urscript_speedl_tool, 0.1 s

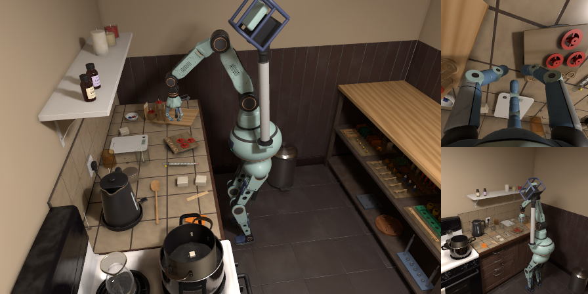R -289 991 1727, -1 100 1, -11 1 -99, 25, tips 0 -21 147, 18 10 147, -18 10 146. Base. Camera 2034, -1 57 82, 100 2 0

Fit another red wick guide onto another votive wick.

speedl(in_tool([0.091, 0.215, 0.007, 0.00, 0.00, 0.00]), a=5)
rq_move(210)
set_thumb([0.000, 0.000, 0.000])
set_index([0.000, 0.000, 0.000])
set_middle([0.000, 0.000, 0.000])
set_base([0.000, 0.000, 0.00])
